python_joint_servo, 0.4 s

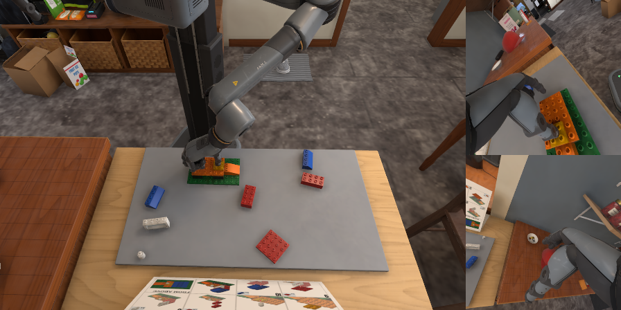R joints 97 40 -50 89 -112 102 -117, 525 41 476, 0 0 -100, 100 0 0, 96, tips 17 -13 122, 29 106 123, 6 107 125, -18 107 121. L joints -16 88 -13 121 99 -36 -44, 412 338 65, 1 1 -100, -55 84 0, 51, tips 17 0 123, 28 -92 125, 6 -43 74, -13 -40 66. Torso joints 752. Base. Camera 768 633 743, -51 -27 -81, -45 89 -2
right.servo_j([1.698, 0.702, -0.872, 1.558, -1.959, 1.787, -2.046])
right.gripper.move(0.096)
right.move_thumb(0.017, -0.013, 0.122)
right.move_index(0.029, 0.106, 0.123)
right.move_middle(0.006, 0.107, 0.125)
right.move_ring(-0.018, 0.107, 0.121)
left.servo_j([-0.271, 1.530, -0.232, 2.119, 1.731, -0.626, -0.766])
left.gripper.move(0.051)
left.move_thumb(0.017, 0.000, 0.123)
left.move_index(0.028, -0.092, 0.125)
left.move_middle(0.006, -0.043, 0.074)
left.move_ring(-0.013, -0.040, 0.066)
torso.move(0.752)
base.move(0.000, 0.000, 0.000)

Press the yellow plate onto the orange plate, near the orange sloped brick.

right.servo_j([1.705, 0.685, -0.879, 1.534, -1.965, 1.785, -2.052])
left.servo_j([-0.240, 1.476, -0.282, 2.072, 1.720, -0.636, -0.809])
left.move_index(0.027, -0.092, 0.125)
left.move_middle(0.006, -0.044, 0.074)
torso.move(0.751)
